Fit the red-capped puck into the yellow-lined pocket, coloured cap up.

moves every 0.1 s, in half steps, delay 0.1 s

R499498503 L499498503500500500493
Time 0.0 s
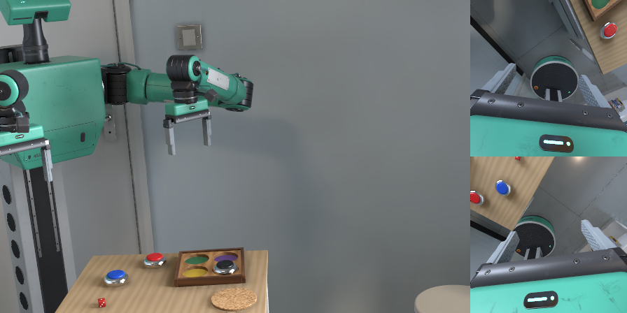C515 R378602590501600499425500434110e292583597 L465608675500600500426500433110e497585756

L492504490e498492490
L483516470500500500492e497474475
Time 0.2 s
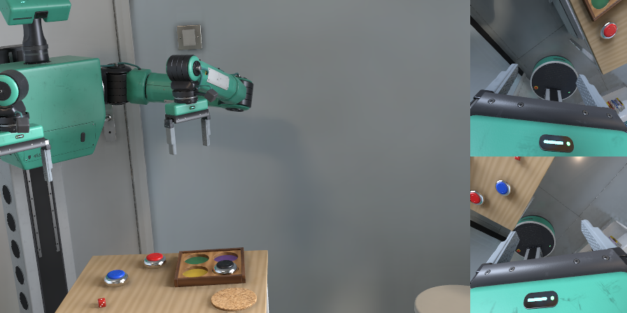C515 R378602590501600500425500434110e292583597 L464609674500600500426500433103e496585755

L475526450500498500500e492458462
L469534433500498500492e486468445
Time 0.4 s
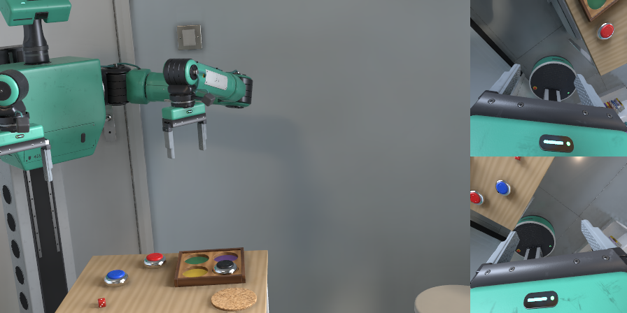C515 R378602590500600500425500434110e292583597 L462612668500600501426500433095e496580751

L461540425498498501500
L460550421498498501493
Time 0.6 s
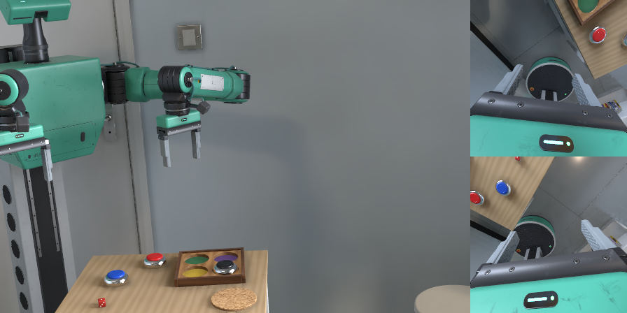C515 R378602590500600500425500434110e292584597 L457617660500600501426500432087e493579743

L462552420
L461558423499498498500
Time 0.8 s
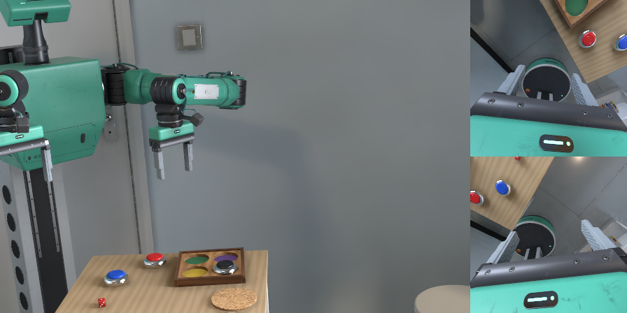C515 R378602590501600500425500434110e293584597 L453623650500600501427500432080e490582735

L461560425497496499500
L462566427e456528433
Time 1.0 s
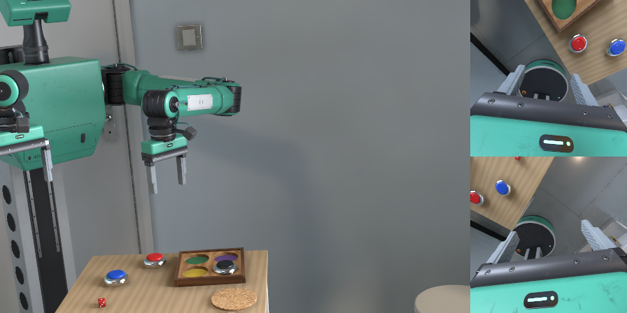C515 R378602590501600500425500434110e292583597 L449629642500600501428500431080e485585727

L467572433498498501500
L470580441
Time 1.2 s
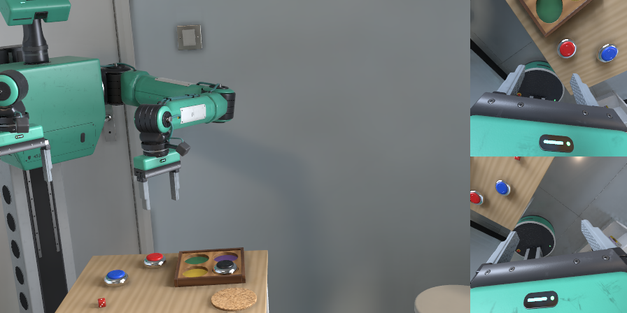C515 R378602590501600500425500434110e292583597 L445637634500600501428500430080e480588720

L476580453498498501500
L484576468
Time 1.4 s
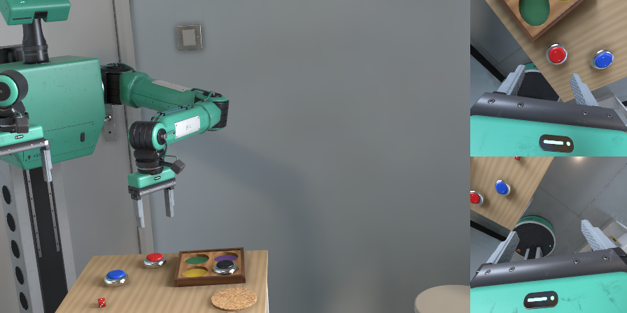C515 R378602590501600500425500434110e292583597 L442647628500600501429500430080e475593715

L491564482497498499500
L495548493
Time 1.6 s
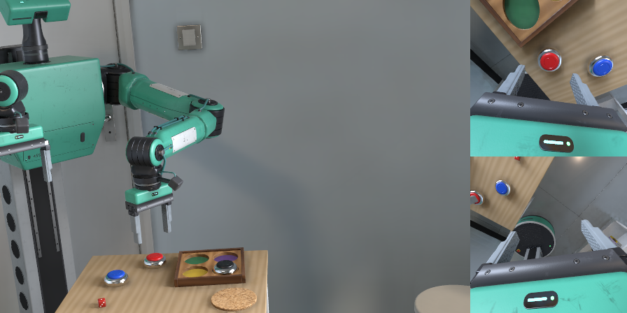C515 R378602590501600500425500434110e292583597 L441654625500600500429500429080e473597713

L498528501
hold
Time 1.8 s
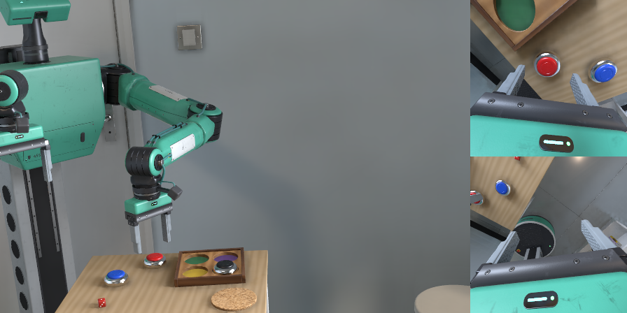C515 R378602590501600500425500434110e292583597 L441658625500600500429500429080e472599713

L499500503
Le499494496
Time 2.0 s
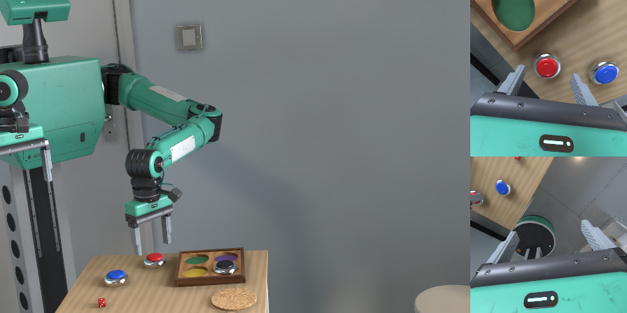C515 R378602590501600500425500434110e292583597 L441658625500600500429500429080e472599713

hold
hold
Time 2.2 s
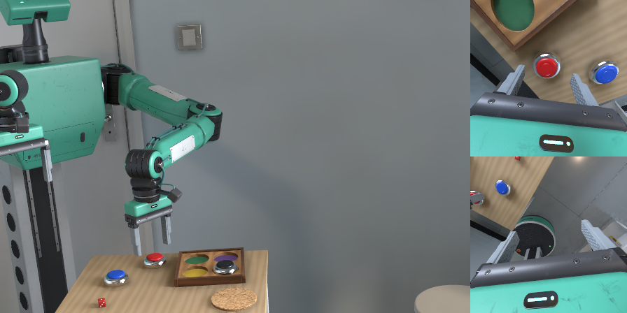C515 R378602590501600500425500434110e292583597 L441658625500600500429500429080e472598713

L501498504
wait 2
L502496506
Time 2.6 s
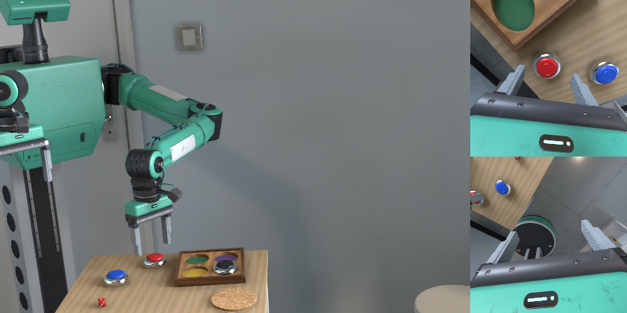C515 R378602590501600500425500434110e292583597 L441658625500600500429500429080e472598713

hold
hold
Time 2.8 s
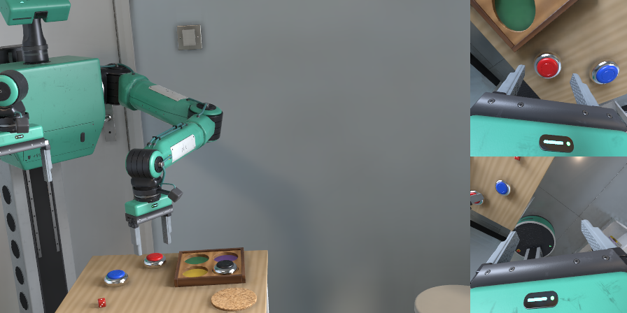C515 R378602590501600500425500434110e292583597 L441658626500600500429500429080e473598713

hold
L500512504500498500500
L500528504
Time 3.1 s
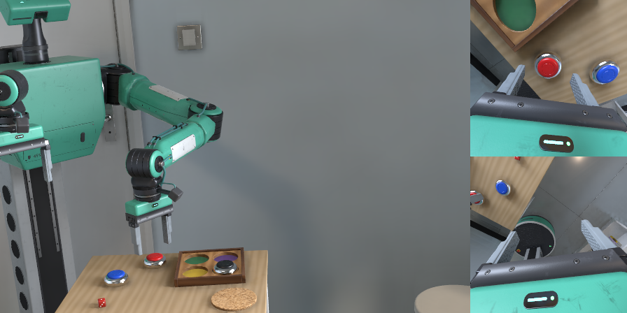C515 R378602590501600500425500434110e292583597 L441658626500600500429500429080e472598713

L501534504
L501530504500500500495
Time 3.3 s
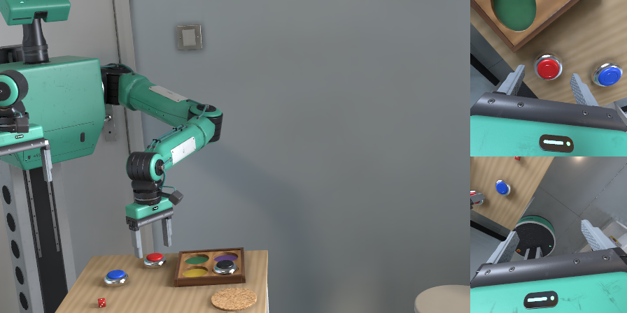C515 R378602590501600500425500434110e292583597 L441662626500600500430500429080e472601714

L499522503
L499516503500500500491
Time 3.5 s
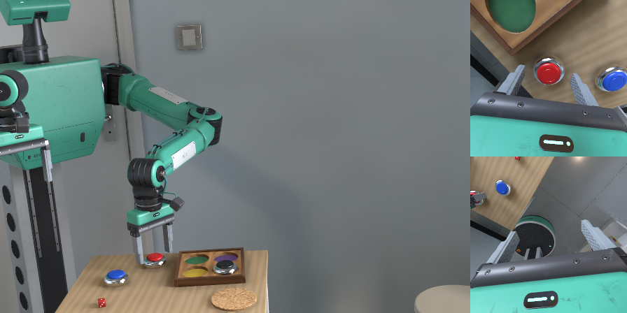C515 R378602590501600500425500434110e292583597 L441665626500600500430500429075e471602714

L499508503
L501502502
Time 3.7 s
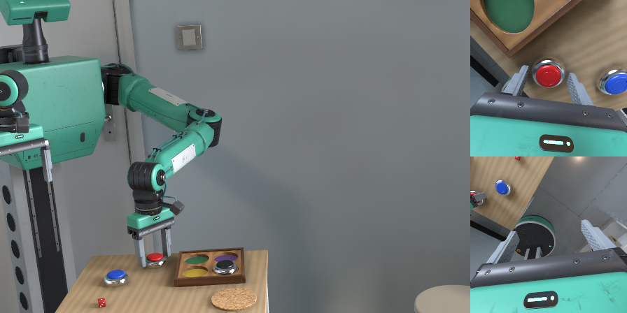C515 R378602590501600500425500434110e292583597 L441667626500600500430500429068e471603714

L501500502
L499498503498500501460
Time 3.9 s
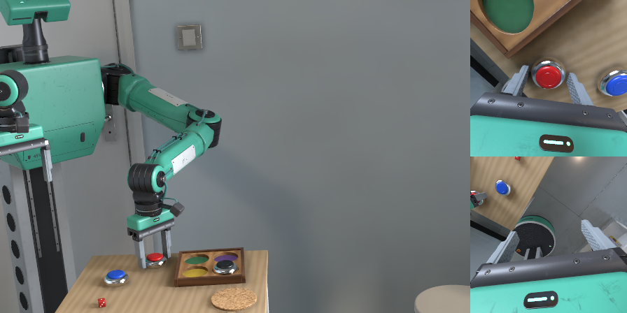C515 R378602590501600500425500434110e292583597 L441667626500600500430500429068e471603714

L499498503498500501460
L500498504500500500490
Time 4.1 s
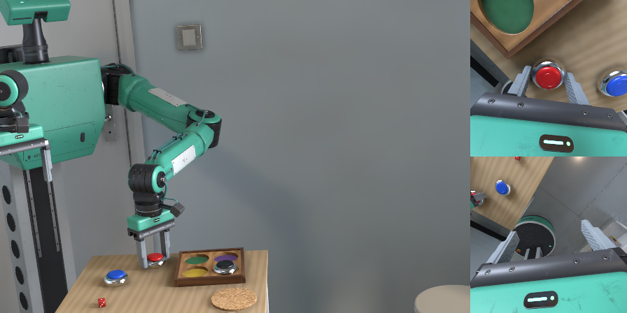C515 R378602590501600500425500434110e292583597 L441667626500600500430500429058e471603714

L501498504500500500490
L501498502500500500490
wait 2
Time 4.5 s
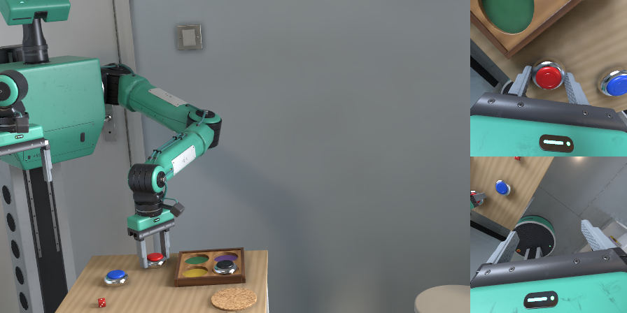C515 R378602590501600500425500434110e292583597 L441667626500600500430500429058e471603714

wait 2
L503480501
L506462498
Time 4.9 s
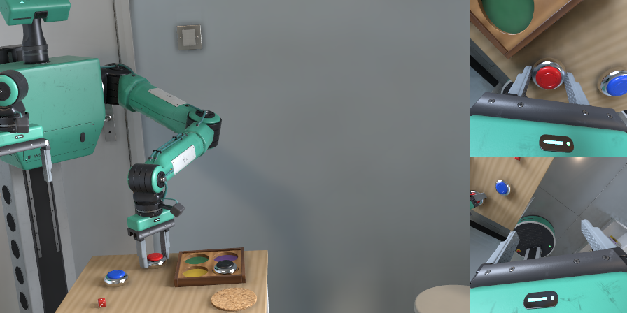C515 R378602590501600500425500434110e292583597 L441667626500600500430500429058e471602714

L515446490
L528440479
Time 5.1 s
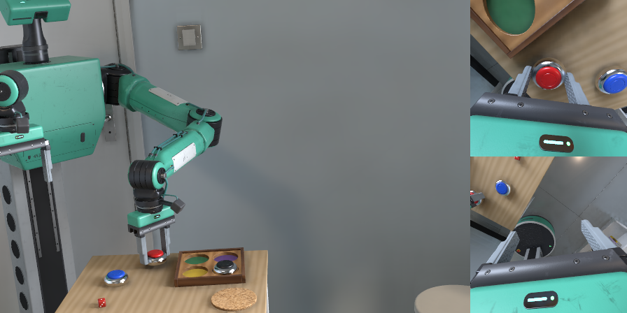C515 R378602590501600500425500434110e292583597 L442663625500600500430500429058e472600713

L547442461e486462473
L564452449e475460462
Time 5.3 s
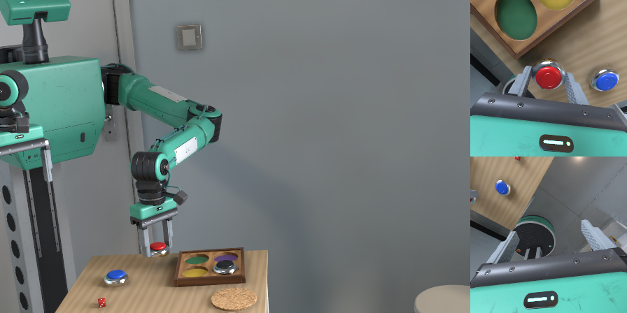C515 R378602590501600500425500434110e292583597 L446656622500600500430500429058e470596711

L573470443e462474456
L573488443e450484452
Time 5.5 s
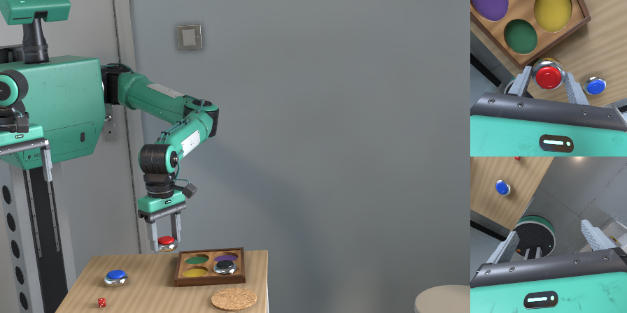C515 R378602590501600500425500434110e292583597 L454652615500600501430500429058e467592706

L561506452497502499500e445490450
L548514463
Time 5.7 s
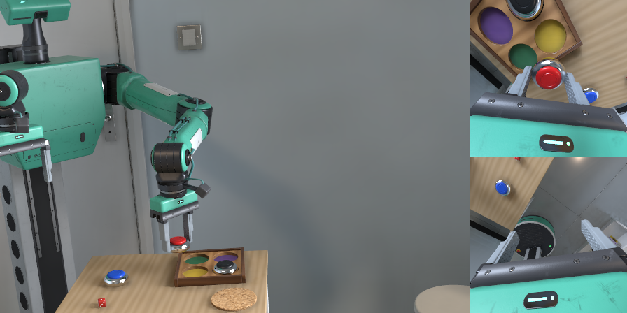C515 R378602590501600500425500434110e292583597 L462652609499600501430500429058e461591701

L530520478
L515520490
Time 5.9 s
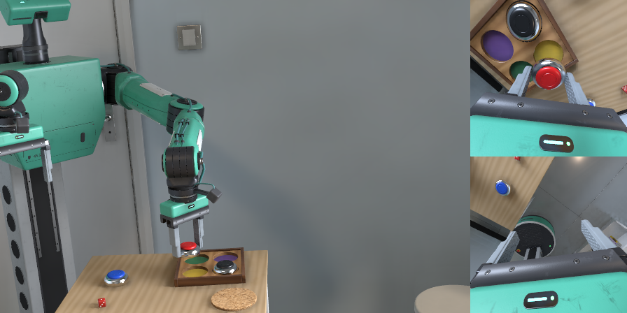C515 R378602590501600500425500434110e292583597 L467654605499600500429500429058e456591697

L506512500
hold
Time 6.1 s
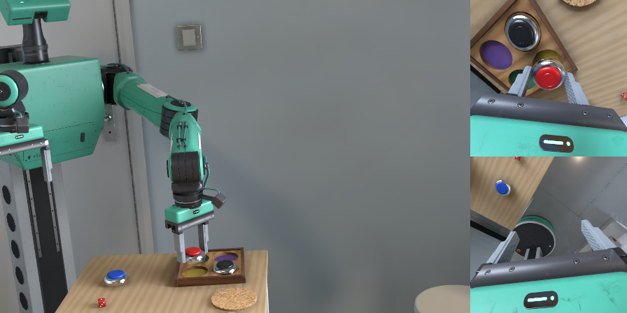C515 R378602590501600500425500434110e292583597 L468657604500600500429500429058e455592696

hold
hold
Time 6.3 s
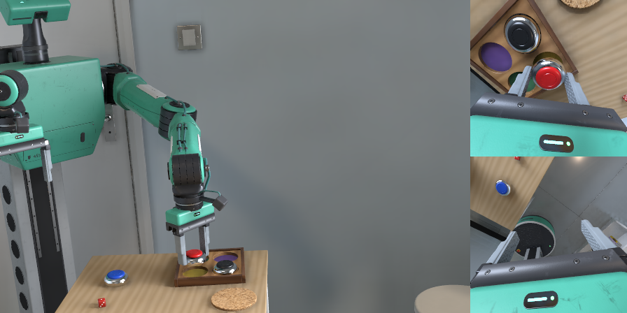C515 R378602590501600500425500434110e292583597 L468657604500600500429500429058e455592696

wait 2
L497496503
hold
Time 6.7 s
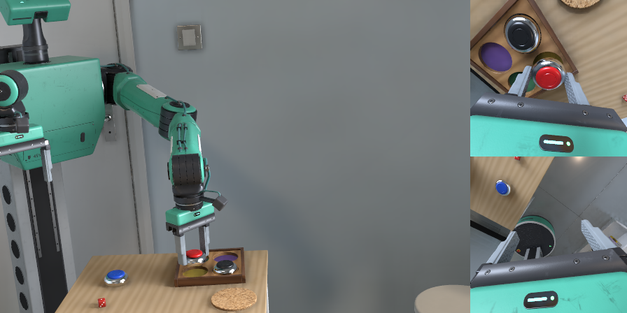C515 R378602590501600500425500434110e292583597 L468657604500600500429500429058e455592696

L498494505
hold
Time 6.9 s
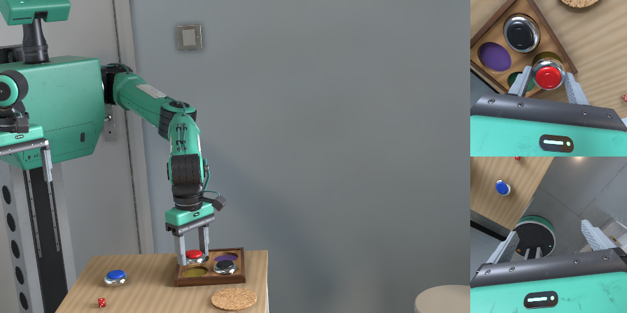C515 R378602590501600500425500434110e292583597 L467657604500600500429500429058e455592696

hold
L500506506
